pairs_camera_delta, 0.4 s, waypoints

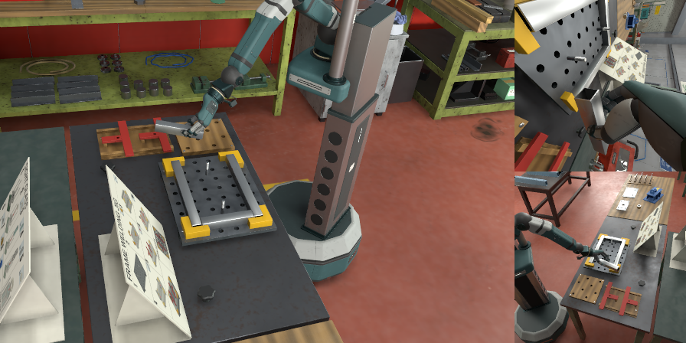R -242 -146 1845, -80 45 40, 1 67 -74, 24, tips 15 28 124, 23 68 125, 6 67 125. Base. Camera 1196, 10 -78 -61

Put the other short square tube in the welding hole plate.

position x=+0 y=+0 z=-1 rotation rx=+0.0 ry=-0.1 rz=+0.1 grip=-15 thumb thumb_x=+1 thumb_y=+25 thumb_z=-9 index index_x=-1 index_y=-13 index_z=-4 middle middle_x=+0 middle_y=-13 middle_z=-5 | base forward=+84 left=+8 turn_left=+11.2
